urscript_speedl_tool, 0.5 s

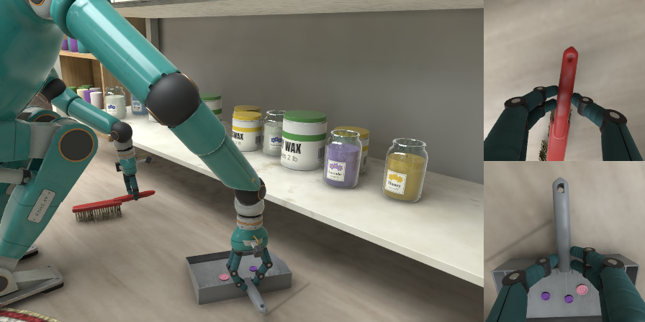R 28 568 778, 2 100 -7, -96 0 -30, 17, tips 0 -18 146, 12 16 147, -12 16 147. L -376 550 1247, 10 99 7, 45 2 -89, 17, tips 0 17 145, 12 -16 146, -12 -17 146. Camera 628, 1 32 95, 100 -2 0

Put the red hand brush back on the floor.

speedl(in_tool([0.000, 0.000, 0.000, 0.00, 0.00, 0.00]), a=5) # right
rq_move(252) # right
set_thumb([0.000, 0.000, 0.000]) # right
set_index([0.000, 0.000, 0.000]) # right
set_middle([0.000, 0.000, 0.000]) # right
speedl(in_tool([0.039, -0.040, 0.001, 0.12, 0.22, -0.59]), a=5) # left
rq_move(253) # left
set_thumb([0.000, 0.000, 0.000]) # left
set_index([0.000, 0.000, 0.000]) # left
set_middle([0.000, 0.000, 0.000]) # left
